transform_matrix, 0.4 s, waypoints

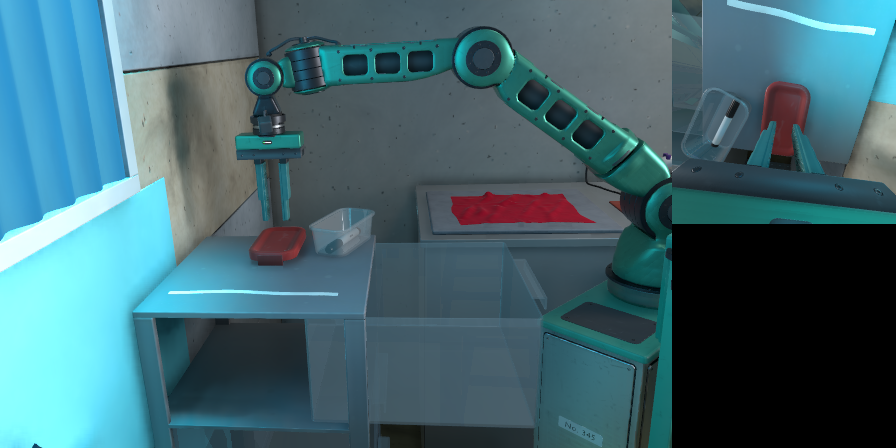R 780 493 297, 0 0 -100, 70 71 0, 30. Camera -193 1096 626, 75 -59 -30, -63 -78 -5
matrix: -0.715 0.699 -0.002 0.780 0.699 0.715 -0.001 0.493 0.001 -0.003 -1.000 0.297; gripper: 0.030

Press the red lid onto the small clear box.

matrix: -0.715 0.699 -0.002 0.781 0.699 0.715 -0.001 0.493 0.001 -0.002 -1.000 0.285; gripper: 0.070
